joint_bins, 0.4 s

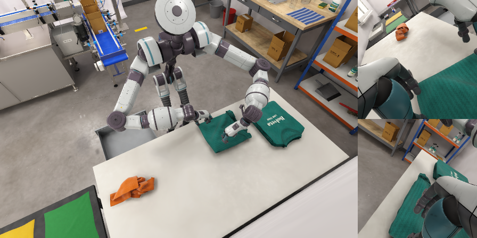R joints 84 49 -81 126 78 -52 -18, 483 -2 893, 0 5 -100, 1 100 5, 44, tips 21 26 153, 30 90 154, 6 91 154. L joints 88 42 -71 95 95 -68 -44, 697 88 923, -1 5 -100, 0 100 5, 44, tips 21 -26 153, 30 -90 154, 6 -90 155. Torso joints 477. Base. Camera 1179 -477 2094, -54 23 -81, 44 89 -5

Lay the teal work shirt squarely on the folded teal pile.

124 125 126 124 123 131 127 95 128 128 128 128 128 128 128 128 128 126 109 118 123 112 137 141 94 128 128 128 128 128 128 128 128 128 127 128 128 128
